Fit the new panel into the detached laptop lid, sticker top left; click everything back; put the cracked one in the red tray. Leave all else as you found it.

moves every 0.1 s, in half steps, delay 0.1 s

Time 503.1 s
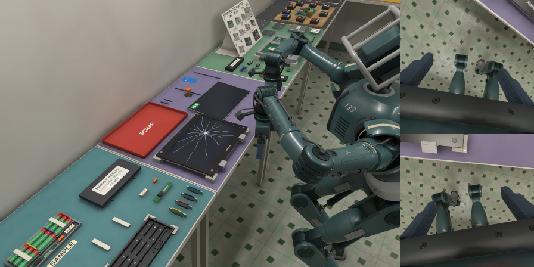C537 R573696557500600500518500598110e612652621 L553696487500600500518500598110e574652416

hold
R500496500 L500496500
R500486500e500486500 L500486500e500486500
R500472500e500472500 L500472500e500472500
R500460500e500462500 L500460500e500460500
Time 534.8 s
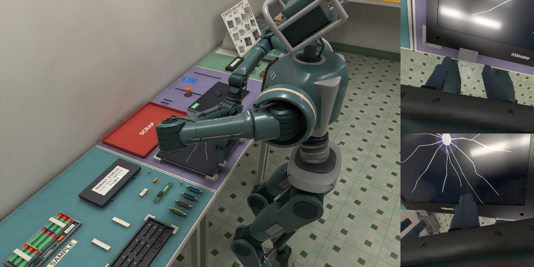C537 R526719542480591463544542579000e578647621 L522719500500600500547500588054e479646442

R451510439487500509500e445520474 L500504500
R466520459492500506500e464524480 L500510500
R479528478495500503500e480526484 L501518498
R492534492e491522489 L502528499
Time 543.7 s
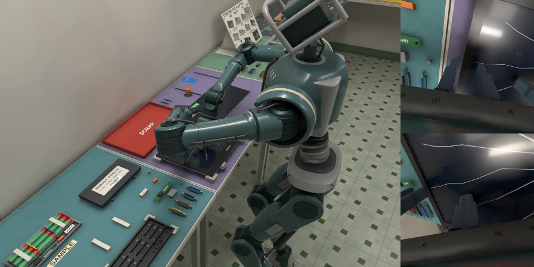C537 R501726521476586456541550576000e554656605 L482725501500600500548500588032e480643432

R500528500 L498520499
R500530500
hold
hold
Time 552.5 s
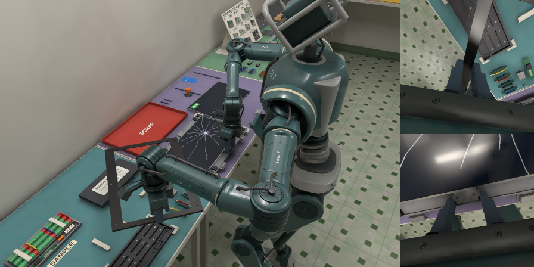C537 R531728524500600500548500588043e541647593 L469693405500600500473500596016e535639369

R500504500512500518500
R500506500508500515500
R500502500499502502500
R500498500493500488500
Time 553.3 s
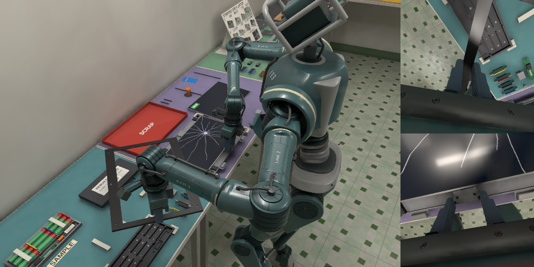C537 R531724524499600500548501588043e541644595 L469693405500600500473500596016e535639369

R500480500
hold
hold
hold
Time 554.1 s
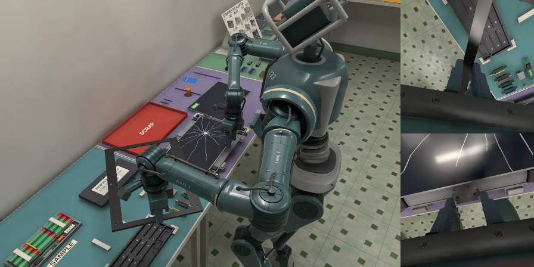C537 R534721528500600500548500588043e544642599 L469693405500600500473500596016e535639369

R541500578
R548500590502500499500e577478567
R549500592
R549502592
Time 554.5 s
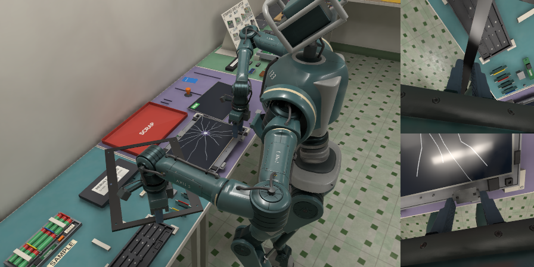C537 R544720546500600500548500588043e561638614 L469693405500600500473500596016e535639369

R547502594
R546500596e635494552
R546500598e651504540
R550500599e661510524
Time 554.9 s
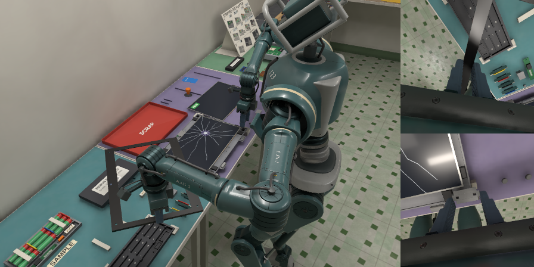C537 R553721566500600499548501588043e590637625 L469693405500600500473500596016e535639369

R554500598e660506505
R559500595e659508486
R562500592502500499500
R562500592
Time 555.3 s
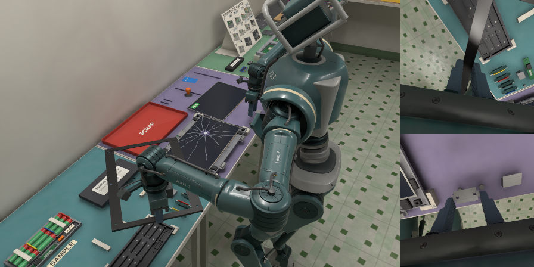C537 R563721583499600499548501588043e617638625 L469693405500600500473500596016e535639369

R557500593501500498500
R555500592
R552502589
R547506584
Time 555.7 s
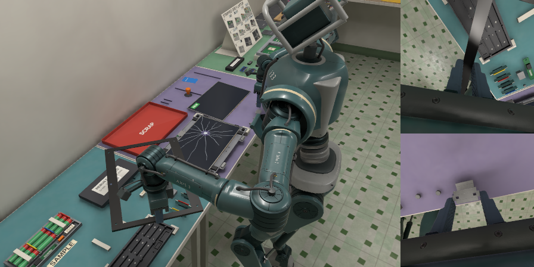C537 R576721605500600500548500588043e646639613 L469693405500600500473500596016e535639369

R539518569
R529532552
R519544530
R508548515
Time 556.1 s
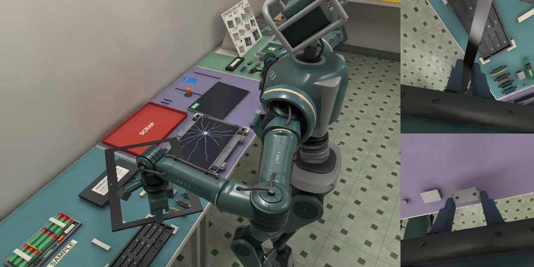C537 R582727617500600500548500588043e649638611 L469693405500600500473500596016e535639369

R503540505
R499528502
R500516500
R500508500
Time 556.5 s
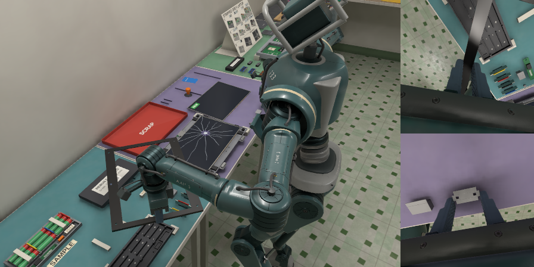C537 R583734617500600500548500588043e646638613 L469693405500600500473500596016e535639369

hold
hold
R500504500500500500515
hold
hold
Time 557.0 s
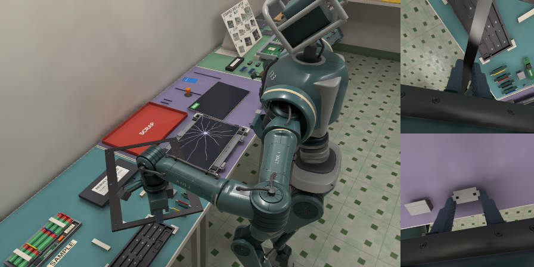C537 R583734617500600500548500588049e646638613 L469693405500600500473500596016e535639369

hold
R500484500
R500458500
R498450499
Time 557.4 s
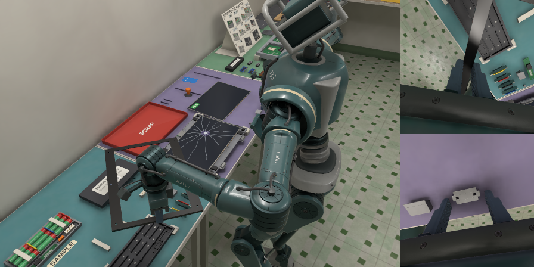C537 R583733617500600500548500588058e646638613 L469693405500600500473500596016e535639369

R496462501
R484472506501500502500
R464470511503500505500
R441466517504500507494
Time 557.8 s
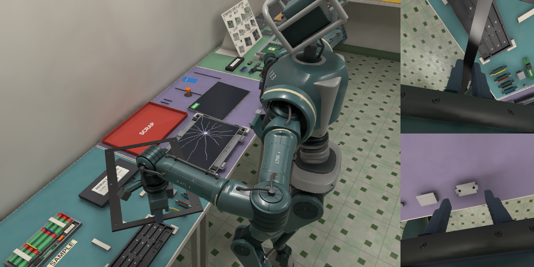C537 R580724618498600501548500588058e649637611 L469693405500600500473500596016e535639369

R421466524506500510500
R405468528507500512500
R398470530508500515500
R398472532508500517500
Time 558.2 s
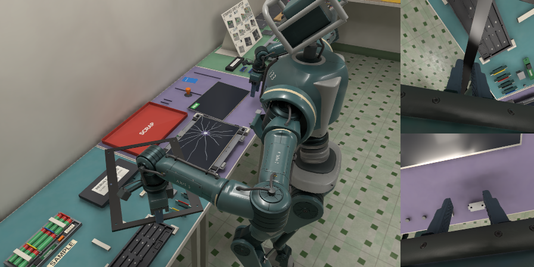C537 R563717623491599505548500588052e638637618 L469693405500600500473500596016e535639369

R398472532508500517500
R398470532508500515500
R396468531508500515500
R394470531508500515500e426492521
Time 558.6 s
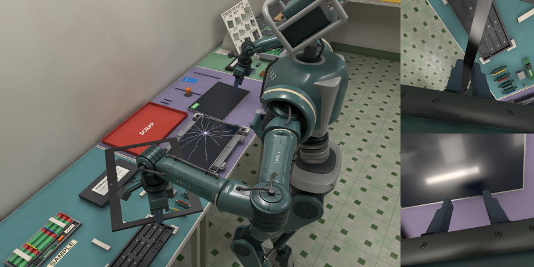C537 R541710630480597511548500588052e623637623 L469693405500600500473500596016e535639369

R396470531508500515500e427490517
R398470532508500515500e428490511
R400470532508500515500e430492506
R400470532510500517500
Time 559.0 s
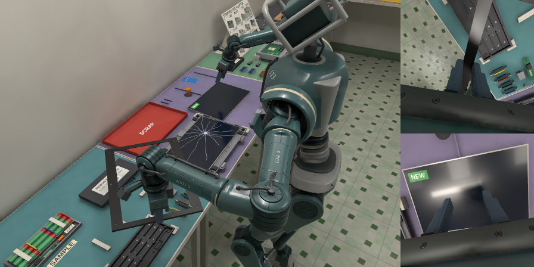C537 R519704637470594516548500588052e607635626 L469693405500600500473500596016e535639369

R400470531510500517500
R405472528508500515500
R414474526507500512500
R432480521506500510500
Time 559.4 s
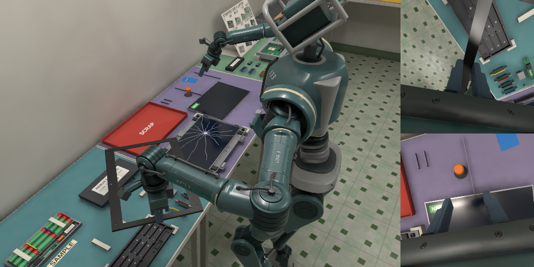C537 R500698643461590521548500588052e596635626 L469693405500600500473500596016e535639369

R456486515504500507500
R477494508
R491498504
hold
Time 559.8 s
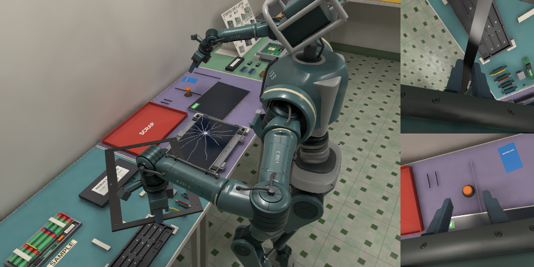C537 R490695646456587524548500588052e588635625 L469693405500600500473500596016e535639369

hold
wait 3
R502508501e500504500 L500508500e500512500
R500524500e500520500 L500524500e500528500
R500540500e500538500 L500540500e500542500
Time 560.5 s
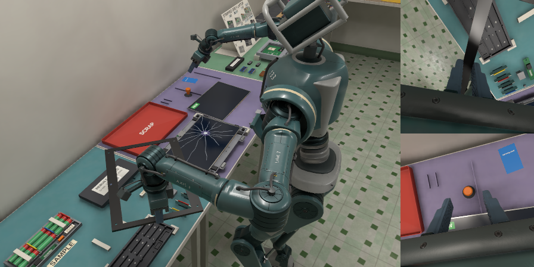C537 R489696646456587524548500588052e587635625 L469694405500600500473500596016e535640369

R500550500e500548500 L500550500e500546500
R500556500e500550500 L500556500e500546500
R500554500e500550500 L500554500e500546500
R500548500e500546500 L500548500e500546500
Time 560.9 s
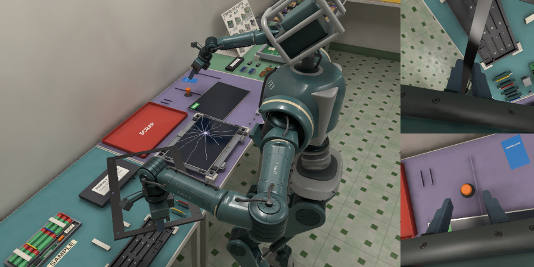C537 R490708646456587524548500588052e587647625 L469706405500600500473500596016e535652369

R500540500e500544500 L500538500e500548500
R500526500e502536501 L500526500e500542500
R500510500
hold
